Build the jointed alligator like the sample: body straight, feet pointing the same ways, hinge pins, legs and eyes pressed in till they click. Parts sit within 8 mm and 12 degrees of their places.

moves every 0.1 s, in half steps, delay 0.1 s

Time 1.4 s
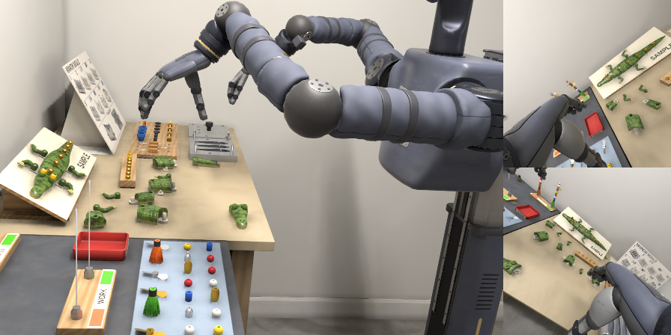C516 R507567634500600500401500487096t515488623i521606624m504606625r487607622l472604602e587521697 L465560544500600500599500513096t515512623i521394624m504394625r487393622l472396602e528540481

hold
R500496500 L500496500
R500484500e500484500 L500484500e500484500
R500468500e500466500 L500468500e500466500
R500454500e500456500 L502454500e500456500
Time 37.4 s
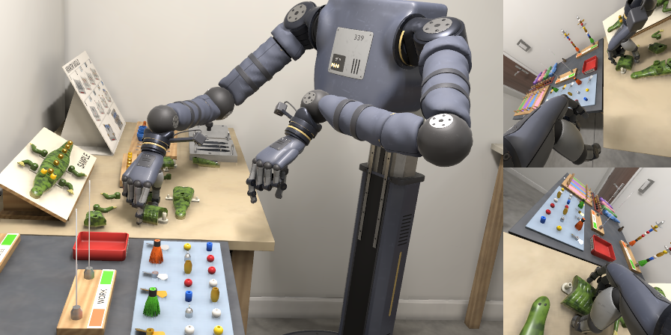C516 R450624563500600500473500404043t515507624i515586625m507543574r490540566l479539560e482576661 L517602549500600500581500558034t515487624i515420625m506457574r490459566l479461560e590553502

Rt500504500i500495500
Rt500504500i500495500
Rt500504500i500495500
Rt500504500i500495500
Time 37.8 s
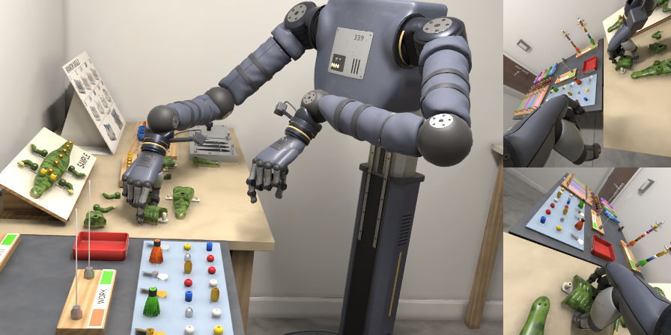C516 R450624563500600500473500404036t515511624i515580626m507543574r490540566l479539560e482576661 L517602549500600500581500558034t515487624i515420625m506457574r490459566l479461560e590553502

Rt500505500i500494500
Rt501516499i501484498m500500497r500500497l500500498
Rt502527495i503474494
Rt502529494i503472493m500500497r500500497l501500497
Rt502531493i503471493m500500497r500500497l501501497
Ri503471493m500500497r500500497
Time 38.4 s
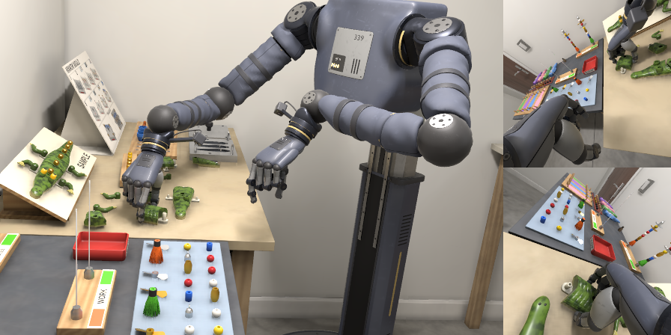C516 R450624563500600500473500404033t515513624i514579625m507543571r490540563l479539556e482576661 L517602549500600500581500558034t515487624i515420625m506457574r490459566l479461560e590553502

Rm500500497r500500497l500500498
Rm500500497r500500497l500500498
R500496500
R500486500m500500497r500501497l500501498
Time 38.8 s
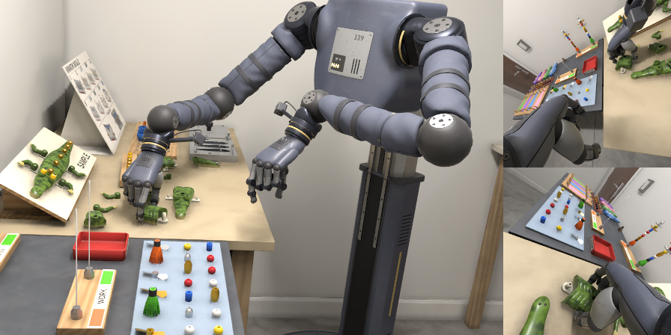C516 R450624563500600500473500404033t515513624i514579625m507543567r490540559l479540554e482576661 L517602549500600500581500558034t515487624i515420625m506457574r490459566l479461560e590553502

R502472502500496500500
R508460512500484500500m500500497l500501498
R514456523500468500500
R522464536500450500500m500501498r499501499l500501499
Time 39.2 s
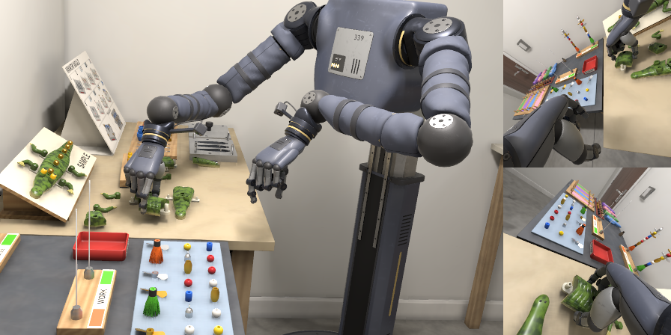C516 R452616565500600500485500401033t515513624i514579625m507543564r490541557l478541552e480573664 L517602549500600500581500558034t515487624i515420625m506457574r490459566l479461560e590553502

R529476547500436500500
R532486552500428498500
R534490552500424498500m500501500r500502499
R534492552500424498500
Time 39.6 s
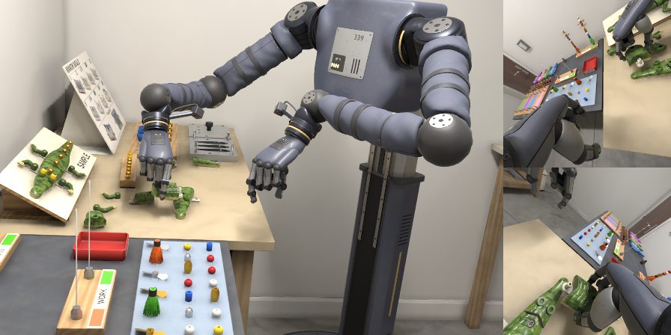C516 R457612574499600500529500404034t515513624i514579625m507544563r490542556l478542551e476570669 L517602549500600500581500558034t515487624i515420625m506457574r490459566l479461560e590553502

R534494554500424498500
R536496555500424498500
R534496554500424498500
R534496554500424498500
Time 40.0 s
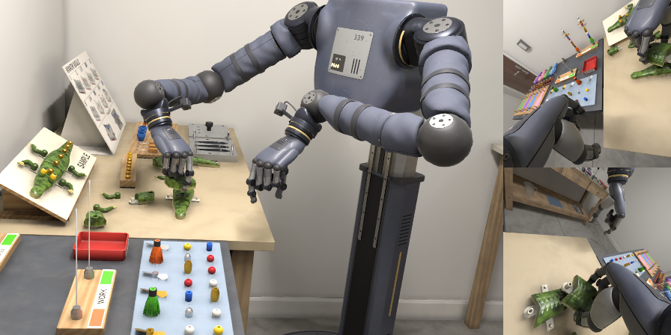C516 R465611586500600500576500435034t515513624i514579625m507545563r490543556l478542551e474566671 L517602549500600500581500558034t515487624i515420625m506457574r490459566l479461560e591553502

R534496552500424500500
R532496550502428500500
R529496545502434498500
R523498534502452498500
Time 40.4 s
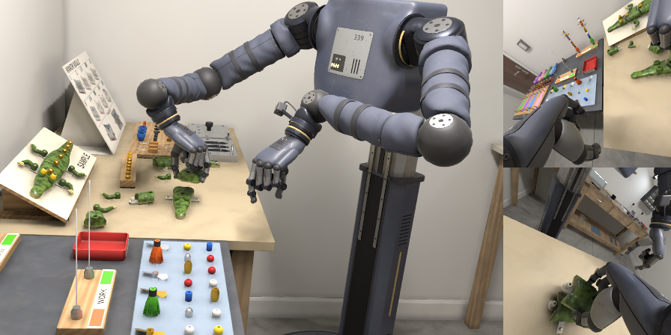C516 R472610598500600499599500489034t515513624i514579625m507545563r490543556l478542551e472564671 L517602549500600500581500558034t515487624i515420625m506457574r490459566l479461560e590553502

R515498521502470500500
R506498511500486500500
hold
Rt501530494
